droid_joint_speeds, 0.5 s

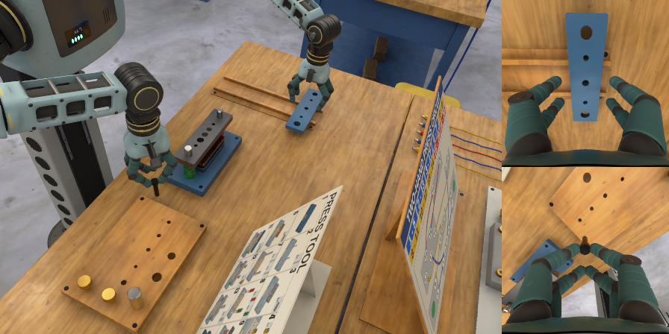R joints 112 55 -115 121 -83 79 13, 409 -199 148, 0 -1 -100, -66 -75 0, 11, tips 19 -14 130, 19 13 131, -19 6 128, -19 -6 129. L joints 90 40 -107 61 -82 75 21, 587 313 63, 0 0 -100, 100 1 0, 66, tips 19 41 131, 19 -41 131, -19 -41 131, -19 41 131. Torso joints 742. Camera 791 -629 803, -24 62 -74, 90 43 7

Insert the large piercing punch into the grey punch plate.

[0.01, -0.72, 0.21, -0.19, 0.22, -0.03, 0.47, 1.00, 0.000, 0.000, 0.000, 0.000, 0.000, 0.000, 0.000, 0.000, 0.000, 0.000, 0.000, 0.000, 0.00, 0.00, 0.00, 0.00, 0.00, 0.00, 0.00, 0.41, 0.000, 0.000, 0.000, 0.000, 0.000, 0.000, 0.000, 0.000, 0.000, 0.000, 0.000, 0.000, 0.001]
